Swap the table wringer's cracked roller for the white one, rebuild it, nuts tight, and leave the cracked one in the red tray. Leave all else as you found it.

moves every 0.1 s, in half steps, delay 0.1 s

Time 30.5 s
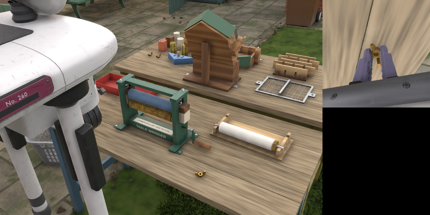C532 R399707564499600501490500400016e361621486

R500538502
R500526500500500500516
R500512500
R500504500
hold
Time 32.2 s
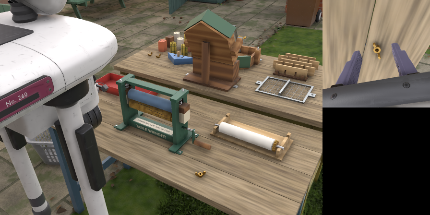C532 R406697562499600501486501401056e361617487

R565380486500520500500
R563380486498522500500
R565380486498522500500
R573388483498522500500
R584400476500524500500
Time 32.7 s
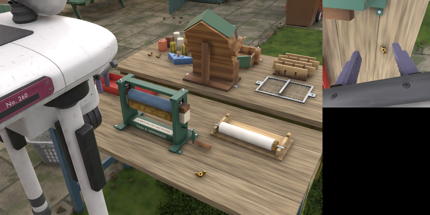C532 R424664558499600501468501405056e367600489

R603428467500524500500
R617456458500522500500e548478535
R624480452498520500500e551490542
R626496449498518498500
R624506448500516498500
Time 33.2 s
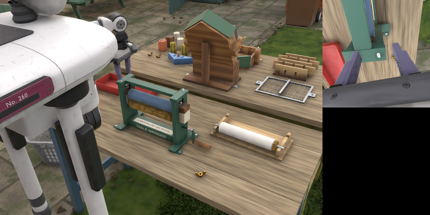C532 R452647548499600501449500414056e379591497

R614514452500512500500
R581520465
R543526481500502498500
R517538493
R504542498
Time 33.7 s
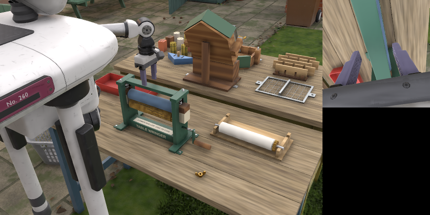C532 R477651538499600501441500419056e393590506

R500528500
hold
R500500500
R500500500
R500500502500500500460
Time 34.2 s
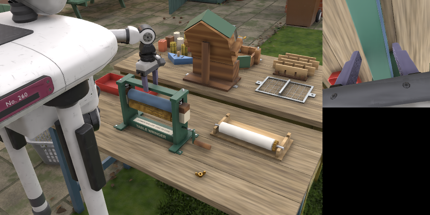C532 R478657538500600501441501419056e393593507

R500500500500500500460
R500500500500500500460
hold
R500500500500500500460
R500500500500500500463
R500498500
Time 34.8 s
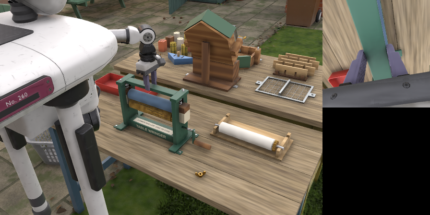C532 R478657538500600501441501419036e393593507

R500486500
R500470500
R500456500
R498454500
R500470500
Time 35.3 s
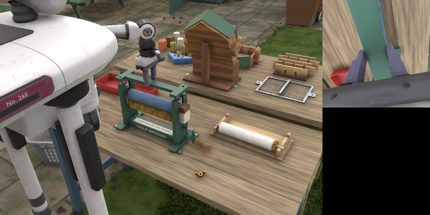C532 R478651538500600501441501419036e393590506

R500488500
R500496500
hold
R496494498e496510502
R479480490e478524498
R457468483e459522485
